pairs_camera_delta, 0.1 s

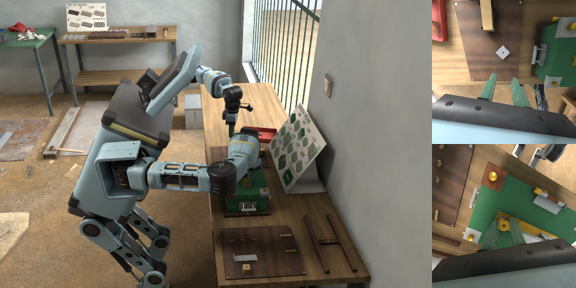R 128 149 1587, -1 85 52, -68 -39 62, 25. L 77 -54 1840, 0 85 53, -17 52 -83, 32. Base. Camera 1089, 0 -85 -52

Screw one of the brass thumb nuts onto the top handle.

R: position x=+0 y=+0 z=+0 rotation rx=+0.0 ry=+0.9 rz=+0.5 grip=-6 | L: position x=+0 y=+0 z=+0 | base forward=+0 left=+0 turn_left=+0.0
